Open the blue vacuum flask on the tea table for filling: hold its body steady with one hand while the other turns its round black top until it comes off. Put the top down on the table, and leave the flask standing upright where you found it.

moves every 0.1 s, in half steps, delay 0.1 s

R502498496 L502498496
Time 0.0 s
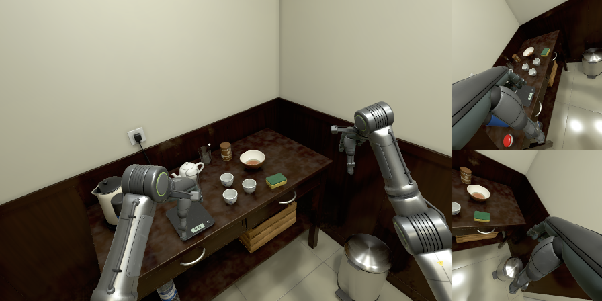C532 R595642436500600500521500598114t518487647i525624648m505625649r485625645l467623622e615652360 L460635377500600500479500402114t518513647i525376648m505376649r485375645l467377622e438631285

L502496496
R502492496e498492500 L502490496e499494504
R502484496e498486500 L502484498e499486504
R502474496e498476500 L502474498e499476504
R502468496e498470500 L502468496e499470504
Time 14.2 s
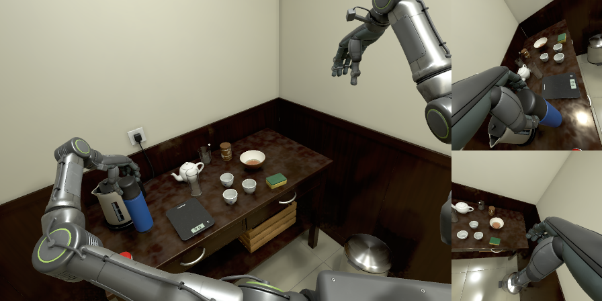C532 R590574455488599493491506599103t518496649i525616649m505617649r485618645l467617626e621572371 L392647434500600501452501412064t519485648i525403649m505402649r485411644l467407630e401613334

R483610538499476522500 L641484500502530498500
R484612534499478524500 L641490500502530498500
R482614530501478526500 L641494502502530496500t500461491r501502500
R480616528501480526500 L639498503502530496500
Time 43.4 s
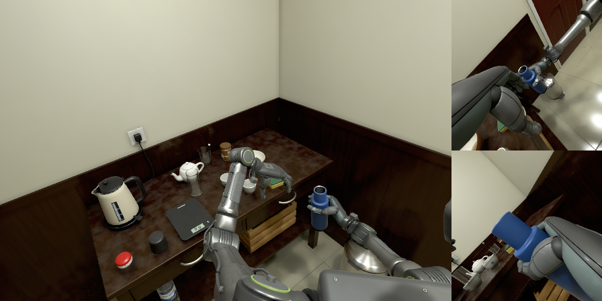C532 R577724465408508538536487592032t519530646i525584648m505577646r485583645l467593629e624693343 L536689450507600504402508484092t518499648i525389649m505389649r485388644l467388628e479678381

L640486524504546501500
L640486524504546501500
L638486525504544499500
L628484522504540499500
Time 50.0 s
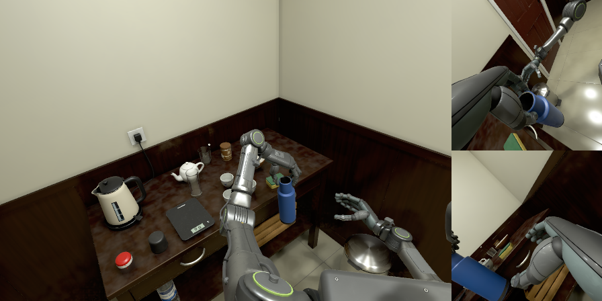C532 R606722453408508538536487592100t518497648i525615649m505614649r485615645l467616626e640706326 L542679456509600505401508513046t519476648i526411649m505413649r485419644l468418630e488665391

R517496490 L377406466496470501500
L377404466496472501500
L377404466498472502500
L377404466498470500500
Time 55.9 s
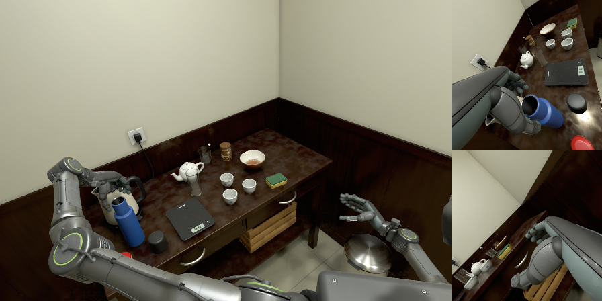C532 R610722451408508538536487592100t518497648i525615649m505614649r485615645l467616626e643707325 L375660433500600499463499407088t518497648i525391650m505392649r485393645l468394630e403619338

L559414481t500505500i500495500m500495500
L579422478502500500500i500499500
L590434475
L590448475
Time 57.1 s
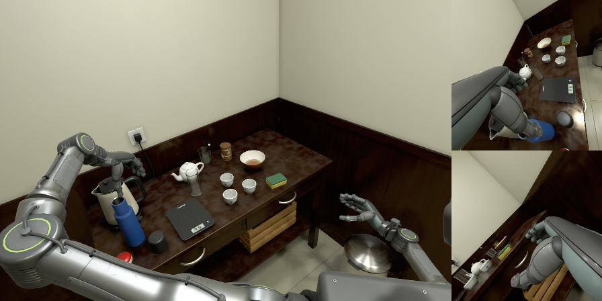C532 R609722452408508538536487592100t518497648i525615649m505614649r485615645l467616626e642707325 L397641428500600500463500407100t518503648i525385650m504385649r485385645l467385626e400594323

hold
hold
hold
hold
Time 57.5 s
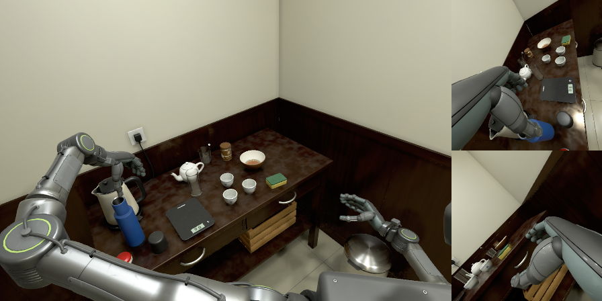C532 R610722451408508538536487592100t518497648i525615649m505614649r485615645l467616626e643707325 L397640428500600499463500407100t518503648i525385650m504385649r485385645l467385626e400595323

hold
hold
hold
hold
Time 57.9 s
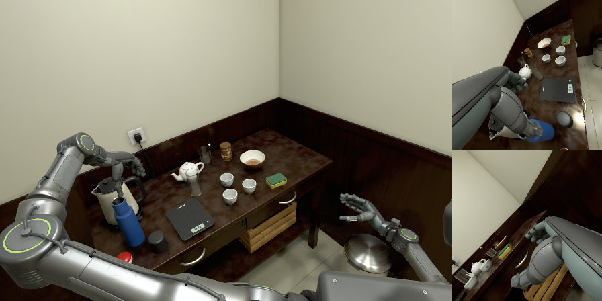C532 R610722451408508537536487592100t518497648i525615649m505614649r485615645l467616626e643707325 L397640428500600499463500407100t518503648i525385650m504385649r485385645l467385626e400595323

hold
hold
hold
hold
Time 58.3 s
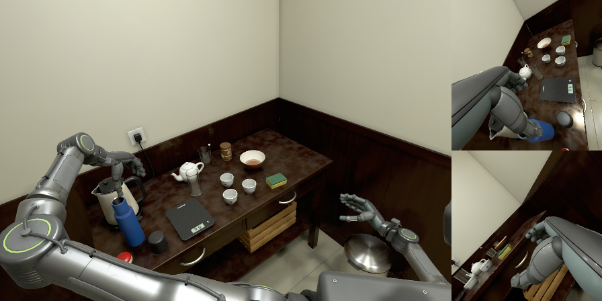C532 R610722451408508537536487592100t518497648i525615649m505614649r485615645l467616626e643707325 L397641428500600499463499407100t518503648i525385650m504385649r485385645l467385626e400595323

done
